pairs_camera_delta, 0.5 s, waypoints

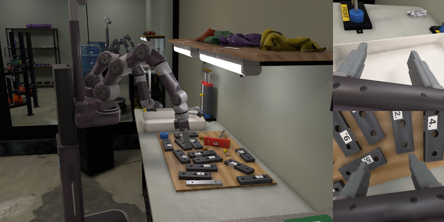R 102 150 1438, 19 95 26, -1 27 -96, 70. L -76 -32 2138, 27 12 96, 96 3 -27, 74. Base. Camera 662, 0 -97 -26

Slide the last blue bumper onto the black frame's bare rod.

R: position x=+0 y=+0 z=+0 | L: position x=+44 y=+51 z=-193 rotation rx=-2.8 ry=+2.9 rz=+1.9 | base forward=+0 left=+0 turn_left=+0.0
